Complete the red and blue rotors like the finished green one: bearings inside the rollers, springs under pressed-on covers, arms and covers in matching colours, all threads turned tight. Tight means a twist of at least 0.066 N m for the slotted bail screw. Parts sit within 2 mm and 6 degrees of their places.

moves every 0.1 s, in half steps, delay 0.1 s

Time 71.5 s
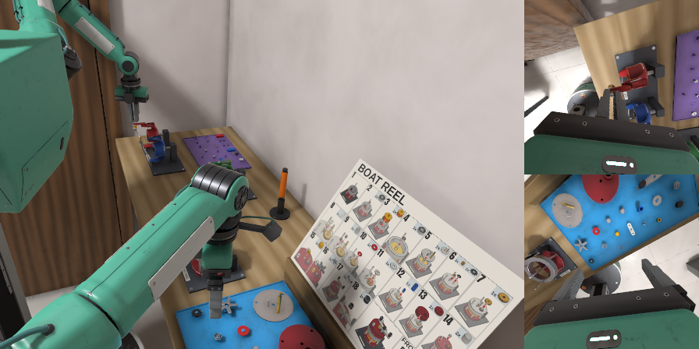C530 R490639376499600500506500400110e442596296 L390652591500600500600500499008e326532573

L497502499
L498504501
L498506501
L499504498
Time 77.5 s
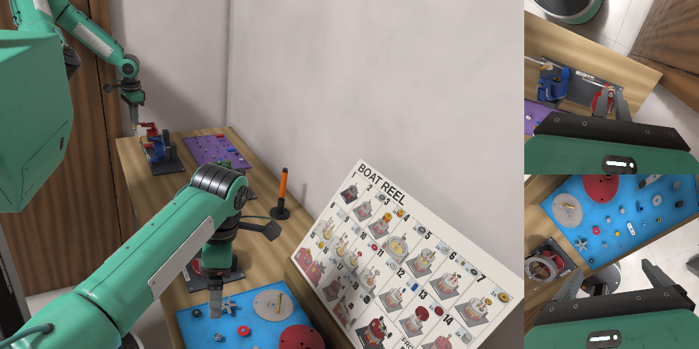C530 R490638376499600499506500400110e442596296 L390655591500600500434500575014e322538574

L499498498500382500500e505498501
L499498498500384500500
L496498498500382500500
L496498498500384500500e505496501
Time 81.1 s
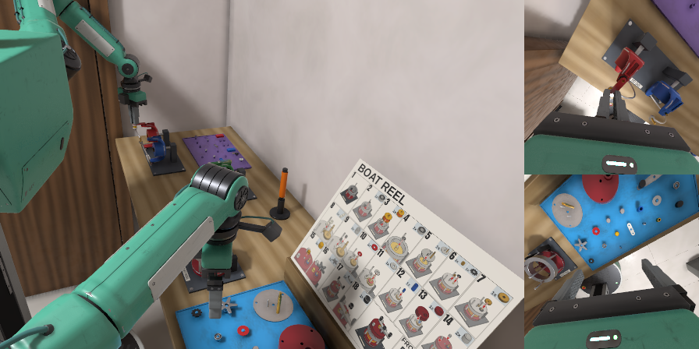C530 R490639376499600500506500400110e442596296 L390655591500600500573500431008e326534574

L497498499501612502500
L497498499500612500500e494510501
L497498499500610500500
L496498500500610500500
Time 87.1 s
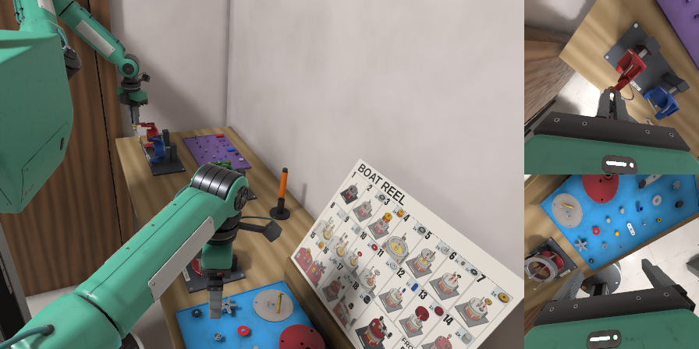C530 R490639376499600500506500400110e442596296 L390655591500600499579500439008e326534574

L497498499500614500500
L497498499502614499500e491510501
L497498499502614499500
L496498500500614500500
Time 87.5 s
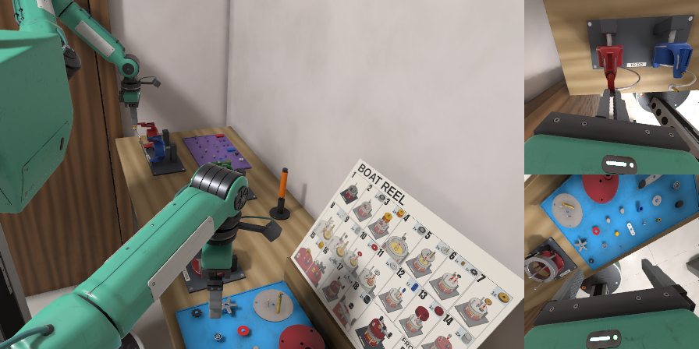C530 R490639376499600500506500400110e442596296 L390655591500600499510499400008e325535574

L496498500501614502500
L496498500501616502500e496508500
L497498499500616500500
L497498499500614500500
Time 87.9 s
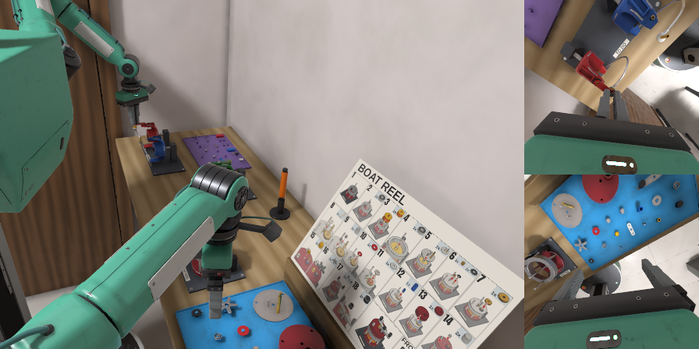C530 R490639376499600500506500400110e442596296 L390655591500600500433499426008e324536574

L497498499500614500500
L497498499500614500500e494510501
L497498499500612500500
L496498500502616499500
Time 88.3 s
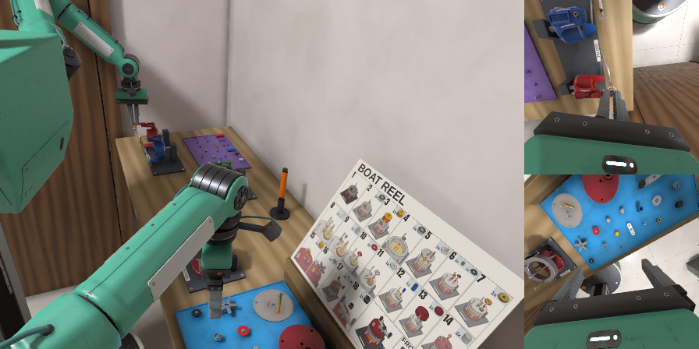C530 R490638376499600500506500400110e442596296 L390655591500600499401499487008e323538574

L496498500502614499500
L497498499500614500500e498506501
L497498499500606500500
L497498499500568500500
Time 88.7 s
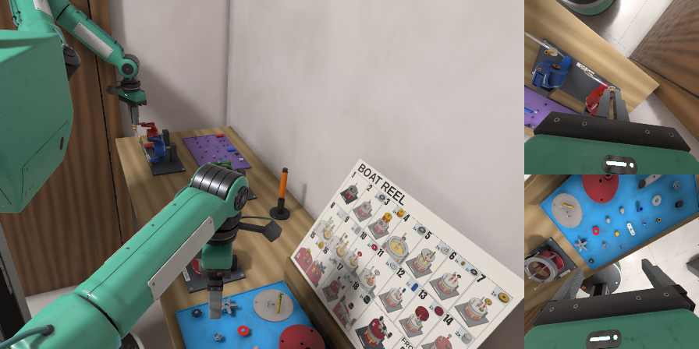C530 R490639376499600500506500400110e442596296 L390655591500600500430500572008e322538574

hold
L497498499501506502500
hold
hold
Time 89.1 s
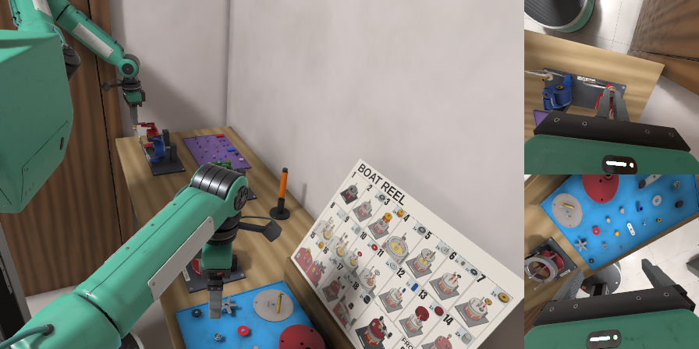C530 R490639376499600500506500400110e442596296 L390655591500600500455500589008e322539574

L497498499500454500510
L497498499500408500506e498502501
L497498499502386499500
L499498498502388499500
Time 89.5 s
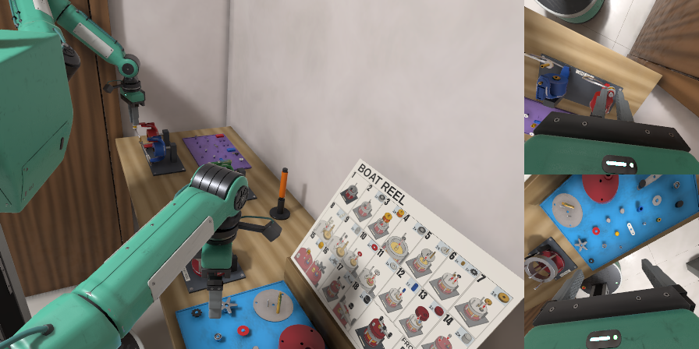C530 R490638376499600500506500400110e442596296 L390655591499600500430500571015e322539574

L499498498500386500500
L499498498500386500500e505498501
L499498498500386500500
L499498498502386499500
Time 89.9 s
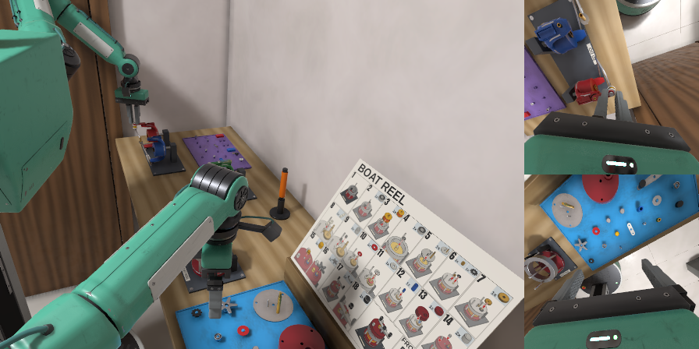C530 R490639376499600500506500400110e442596296 L390655591499600500400499499014e323537574

L497498499500386500500e505496501
L497498499500386500500
L499498498500388500500
L499498498502386499500e505496501
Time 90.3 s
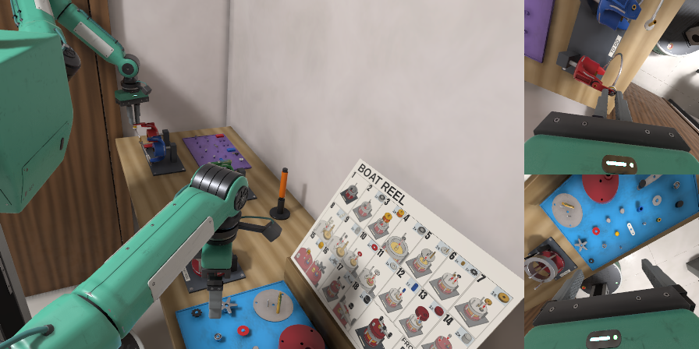C530 R490639376499600500506500400110e442596296 L390655591499600500425499433014e324536574

L499498498502386499500
L499498498500388500500
L497498499500388500500e505496501
L497498499500388500500
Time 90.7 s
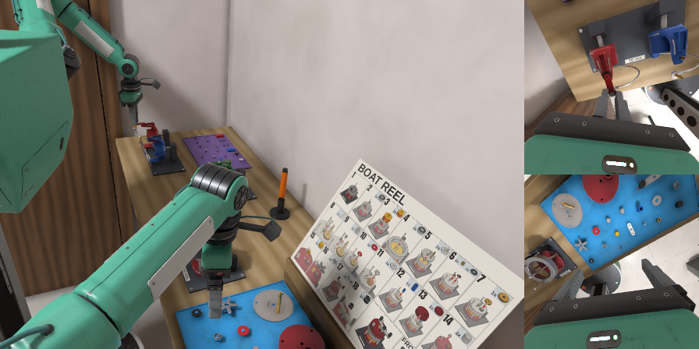C530 R490638376499600500506500400110e442596296 L390655591499600500508500400014e325535574

L496498498500386500500
L498498497500386500500e508494502
L499498498502386499500
L500498500502384499500
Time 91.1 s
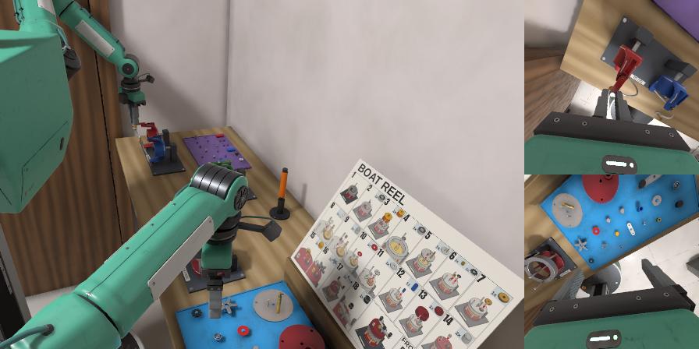C530 R490638376499600500506500400110e442596296 L390655591499600500578501437014e326534574

L499498498501386497500e507494500
L499498498499386498500
L497498499500388500500
L497498499500388500500e510494501
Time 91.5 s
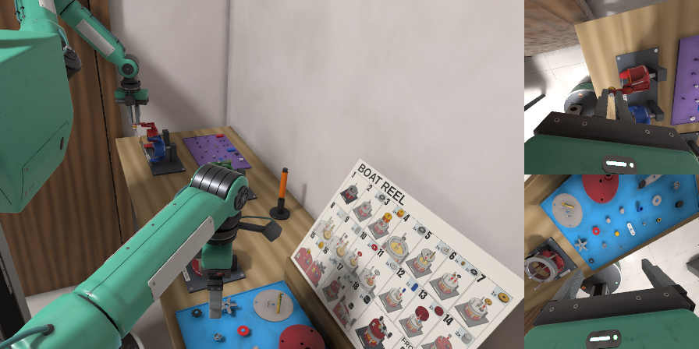C530 R490639376499600500506500400110e442596296 L390655591500600500599500515014e328532574

L499500498502388499500
L499498498502386499500
L498498497500386500500e510492501
L499498498500402500500
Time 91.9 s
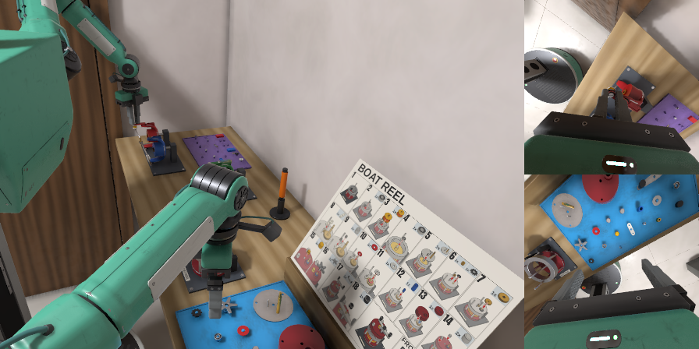C530 R490639376499600500506500400110e442596296 L390655591499600500557500582014e330530575

L497498499500478500500
L497498499500560500486
L497498499500604500500
L499498498500614500500e487514501
